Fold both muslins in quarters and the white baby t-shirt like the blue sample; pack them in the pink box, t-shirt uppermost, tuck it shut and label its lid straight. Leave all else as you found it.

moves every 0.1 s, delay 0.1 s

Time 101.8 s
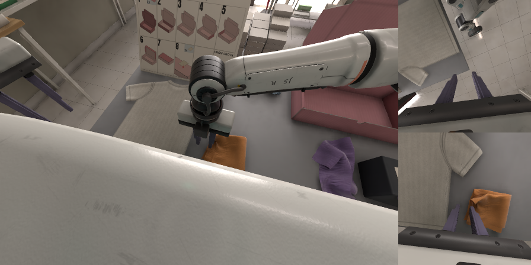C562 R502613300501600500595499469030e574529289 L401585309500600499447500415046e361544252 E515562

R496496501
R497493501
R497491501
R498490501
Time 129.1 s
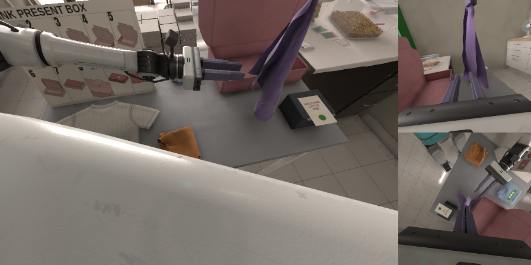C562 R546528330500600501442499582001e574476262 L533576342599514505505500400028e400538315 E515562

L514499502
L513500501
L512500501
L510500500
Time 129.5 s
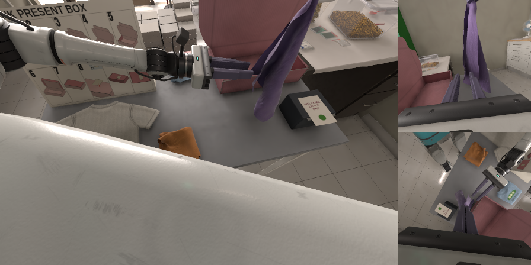C562 R546528330500600501442499582001e574476262 L539575342599514505505500400028e405539317 E515562

L508500500
L505500500
L503500500
hold
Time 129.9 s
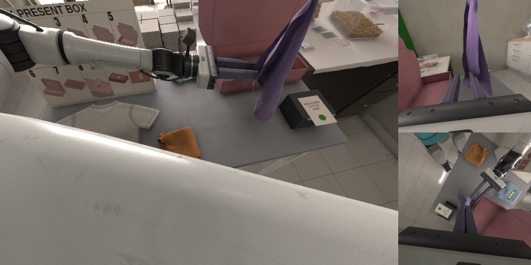C562 R546528330500600501442499582001e574476262 L541576342599514505505500400028e407540318 E515562

hold
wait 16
L501500500500500500492
L502501500
L503503500
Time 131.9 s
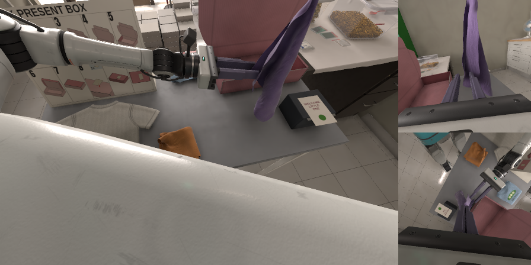C562 R546528330500600501442499582001e574476262 L541576342599514505505500400028e407540318 E515562

L503503500
hold
hold
L500499500500500500480
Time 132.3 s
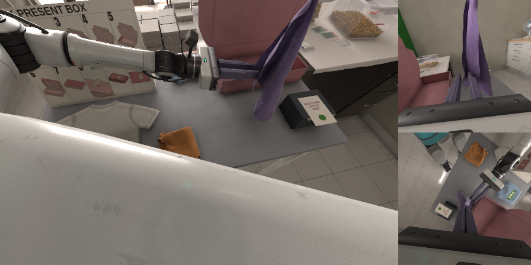C562 R546528330500600501442499582001e574476262 L542576342599514505505500400020e408541318 E515562

hold
hold
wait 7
L500500500500499501500
hold
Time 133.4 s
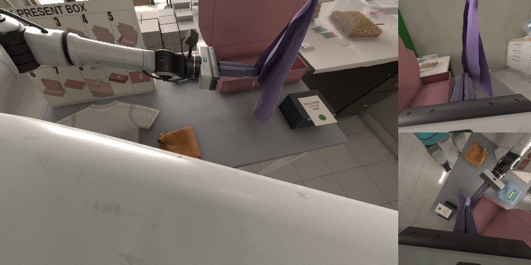C562 R546528330500600501442499582001e574476262 L542576342599514506506500400001e408541318 E515562

R500500500500498500500 L499500500500499502500
R501500500500497500500 L499500500500498503500
R501500500500496501500 L499499500500497504500
R501500500500495501500 L499499500500497504500
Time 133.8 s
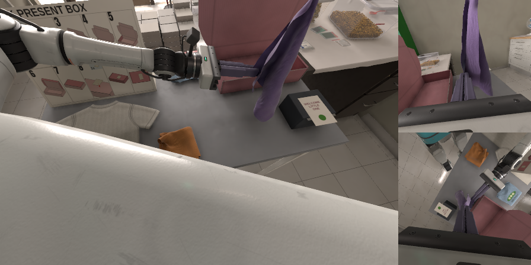C562 R546528330499600501439499579001e575476262 L542576342598518509509501400001e407540318 E515562

R501500500500494501500 L498499500500497505500
R501500500500493501500e501499499 L498499499500496506500
R501500500500492501500 L497498499500495508500
R501500500500491501500 L497498499500494509500
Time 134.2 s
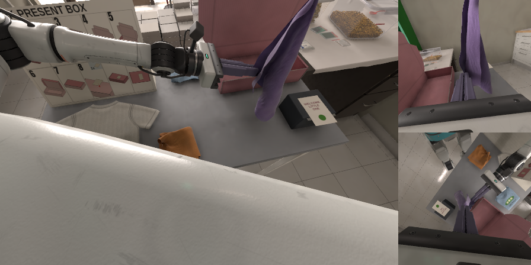C562 R546528330498600500431498572001e576476262 L541576342595527515515502401001e406538317 E515562

R502500500500489501500 L497498499500494510500
R502501500500488501500 L497497499501493510500
R502501499500488502500 L497497498501492511500
R502500499500487502500 L496496499500492512500
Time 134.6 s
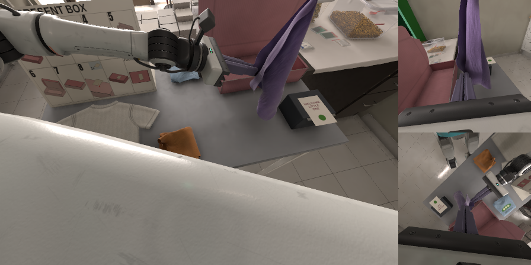C562 R547528330496600500419497559001e578478263 L539575341587542525525506403001e407535318 E515562

R503500500500485502500 L495496499500492513500e514476505
R503501501500484502500 L494497498500491514500e515474505
R503501500501484502500 L494496497500494510500
R504501500501484503500 L494496498499497506500
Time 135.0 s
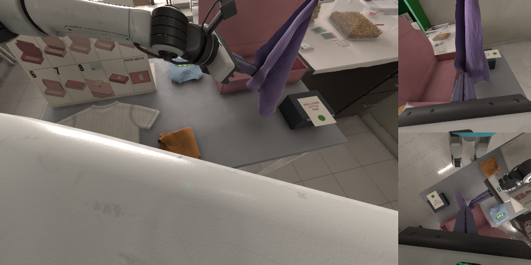C562 R549529330493600499408494538001e581480264 L537573340575556534534512407001e412525319 E515562

R503500500502484503500 L493494497498499504500
R504501500502484503500 L493494496497500503500
R504501499502484503500 L493494496497499503500
R504501500502484503500 L493494495497499503500
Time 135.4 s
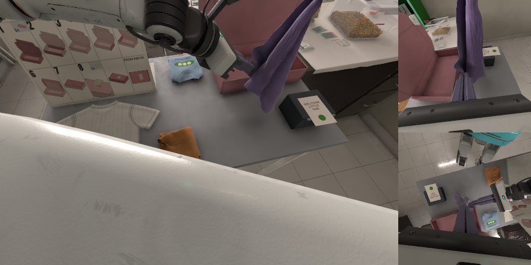C562 R550529330488599499402488514001e585482263 L534571339571562533534510407001e411521318 E515562

R504501500502483503500 L493493494498500502500
R505501500501483502500 L492492494498500502500
R505501500501484502500 L492492494497499503500
R504501500502484503500 L492493494497499503500
